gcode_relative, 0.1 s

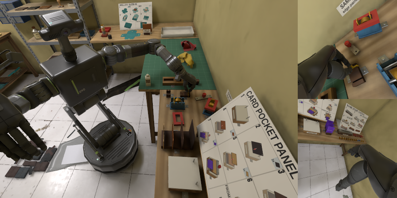R 455 -299 375, 0 0 -100, 100 0 0, 96, tips 15 -12 123, 21 106 124, 4 106 125, -13 107 122, -28 104 102. L 521 451 44, 0 0 -100, -79 -61 0, 0, tips 15 -39 124, 16 -52 125, 7 -44 71, -10 -40 63, -21 -39 57. Base. Camera 854 -226 710, -51 49 -71, 73 67 -7

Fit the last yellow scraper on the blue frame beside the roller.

T2 G91 G1 X0.4 Y-0.2 Z8.2 A0.0 B0.0 C0.0 S0.5
